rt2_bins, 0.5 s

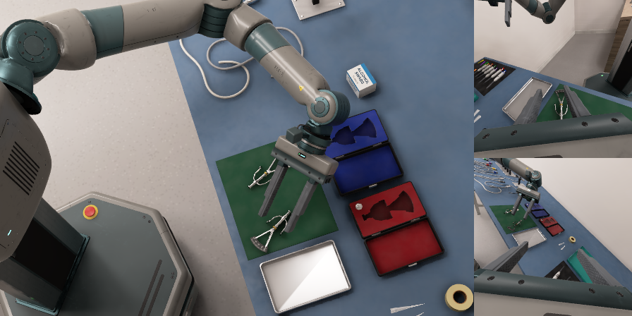R 680 -132 1036, 32 78 -54, 94 -19 29, 128. L 573 165 884, -19 -81 -55, -95 29 -10, 56. Camera 789 -263 2335, -22 34 -92, 94 32 -11

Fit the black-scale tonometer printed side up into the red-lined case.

0 128 128 128 128 128 128 0 124 129 102 137 138 111 144
